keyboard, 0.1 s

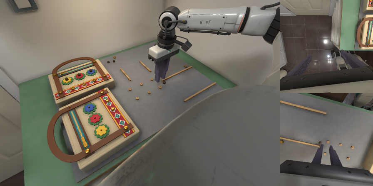R 96 425 478, -1 100 0, -79 -1 -61, 26. L -430 241 -44, 0 100 0, 75 0 66, 128. Base. Head -41 48. Camera 488, 0 75 67, 100 0 0

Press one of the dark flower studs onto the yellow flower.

R> d9 f5 w4 e1
